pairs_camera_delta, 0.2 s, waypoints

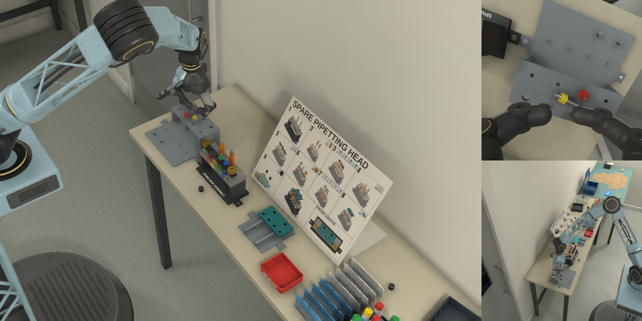R -150 -165 2082, 0 69 73, -79 -44 42, 23, tips 0 -24 158, 30 125 157, 0 22 160, -30 122 159. Base. Camera 1509, 0 -69 -72

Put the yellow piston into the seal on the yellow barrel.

position x=+0 y=+0 z=+0 rotation rx=+0.1 ry=-11.7 rz=-12.3 thumb thumb_x=+0 thumb_y=+0 thumb_z=+0 index index_x=+0 index_y=+0 index_z=+0 middle middle_x=+0 middle_y=+0 middle_z=+0 ring ring_x=+0 ring_y=+4 ring_z=-4 | base forward=+0 left=+0 turn_left=+0.0
